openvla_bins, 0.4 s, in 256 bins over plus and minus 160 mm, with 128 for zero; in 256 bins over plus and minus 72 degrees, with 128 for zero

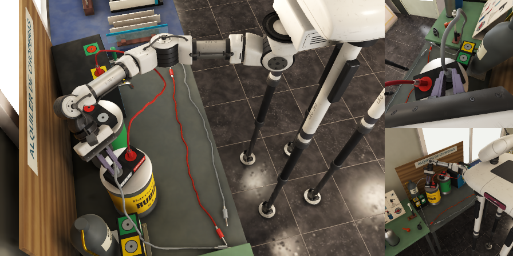R -232 118 1100, 48 79 39, -68 61 -40, 15. Base. Camera 1305, 0 -52 -85

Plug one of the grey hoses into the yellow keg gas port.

128 123 119 127 130 127 1 128 128 128
